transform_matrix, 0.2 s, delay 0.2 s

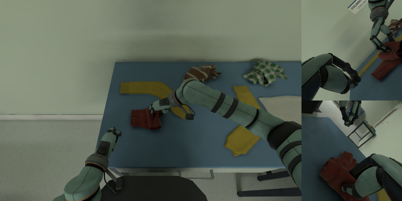R 425 -25 833, 0 14 -99, 4 99 14, 7, tips 13 27 104, 18 47 106, 2 46 105. L 321 122 872, 60 -11 -79, -78 14 -61, 0, tips 11 -40 102, 20 -40 103, 2 -41 105. Base. Head 0 48. Camera 130 0 1365, 57 0 -82, 0 -100 0
right matrix: -0.999 0.039 0.004 0.425 0.039 0.989 0.140 -0.025 0.002 0.141 -0.990 0.833; gripper: 0.007; thumb: 0.013 0.027 0.104; index: 0.018 0.047 0.106; middle: 0.002 0.046 0.105
left matrix: -0.177 -0.779 0.602 0.321 -0.984 0.137 -0.113 0.122 0.006 -0.612 -0.791 0.872; gripper: 0.000; thumb: 0.011 -0.040 0.102; index: 0.020 -0.040 0.103; middle: 0.002 -0.041 0.105
base: 0.000 0.000 0.000
head: 0.000 0.839

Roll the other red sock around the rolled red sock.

right matrix: -0.999 0.040 -0.008 0.425 0.041 0.994 -0.104 -0.028 0.004 -0.104 -0.995 0.848; gripper: 0.000; thumb: 0.018 0.067 0.081; index: 0.016 0.020 0.090; middle: 0.004 0.031 0.097
left matrix: -0.177 -0.779 0.602 0.321 -0.984 0.136 -0.113 0.122 0.006 -0.612 -0.791 0.872; thumb: 0.009 -0.036 0.103; index: 0.020 -0.039 0.102; middle: 0.002 -0.042 0.106
